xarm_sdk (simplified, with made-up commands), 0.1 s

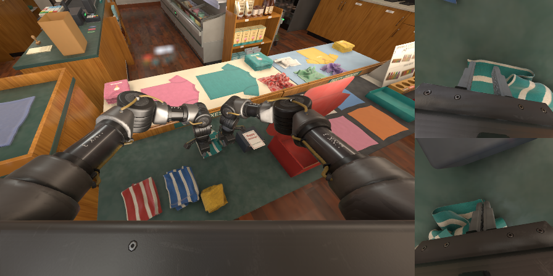R 576 -106 814, 0 0 -100, -94 -34 0, 2. L 519 26 822, 0 0 -100, 94 34 0, 34. Base. Head 0 54. Camera 122 0 1509, 58 0 -81, 0 -100 0
right.set_servo_cartesian([576.0, -106.0, 813.6, -179.8, -0.2, -70.2])
right.set_gripper_position(17)
left.set_servo_cartesian([518.6, 25.9, 821.8, 180.0, 0.1, 109.8])
left.set_gripper_position(263)
base.move(0.0, 0.0, 0.0)
head.move(0.0, 54.4)

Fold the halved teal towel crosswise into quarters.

right.set_servo_cartesian([576.2, -106.8, 811.5, -179.9, -0.2, -70.3])
right.set_gripper_position(30)
left.set_servo_cartesian([513.9, 23.3, 820.2, 180.0, 0.1, 109.8])
base.move(0.3, 0.0, 0.0)
head.move(-0.1, 54.4)
